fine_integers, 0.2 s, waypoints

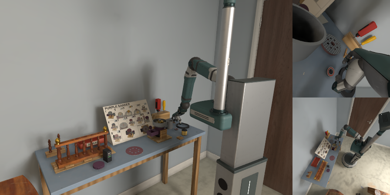R 607 -68 55, 0 -16 -99, 100 8 -1, 28, tips 16 17 107, 16 77 107, 6 43 74. Base. Camera -699 892 684, 87 -43 -23, -45 -90 0
60731,-6847,5540,20567,22193,-1743,2772,1576,1731,10682,1624,7675,10739,624,4333,7386,0,0,0

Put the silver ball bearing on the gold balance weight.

60722,-6896,5321,20581,22092,-1626,2763,1580,1725,10725,1624,7617,10746,626,4334,7397,0,0,0
